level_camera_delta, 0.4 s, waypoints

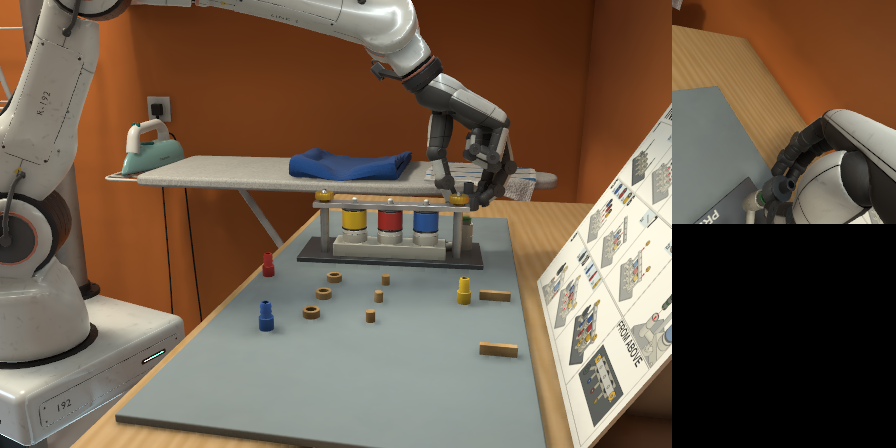R 210 212 972, 2 99 -10, 98 0 20, 29, tips 22 42 176, 33 93 178, 9 91 178, -15 61 79, -32 60 72. Base. Camera 320, 0 26 97, 100 1 0

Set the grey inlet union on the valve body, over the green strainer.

R500504499500500500486t501509498i499496499m500496499r500500500l501500500 B500500500
